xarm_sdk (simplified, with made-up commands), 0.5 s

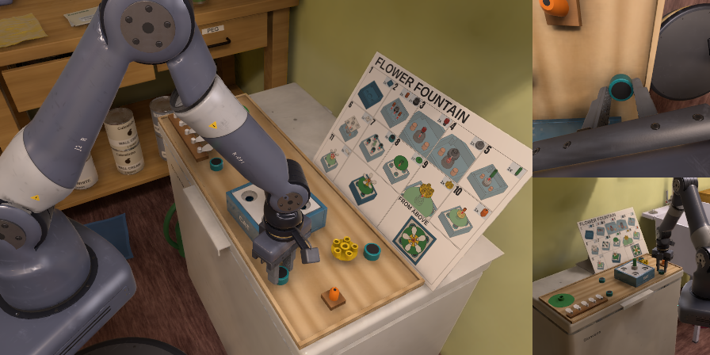R 335 -302 36, -1 1 -100, -98 17 1, 32. Base. Camera -121 -560 746, 63 40 -67, 54 -84 0
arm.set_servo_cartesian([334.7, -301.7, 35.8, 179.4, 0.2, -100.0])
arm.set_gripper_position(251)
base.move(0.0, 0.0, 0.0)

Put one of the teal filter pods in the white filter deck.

arm.set_servo_cartesian([373.7, -265.2, 105.2, 179.8, 0.1, -102.5])
arm.set_gripper_position(210)
base.move(0.1, 0.1, 0.0)
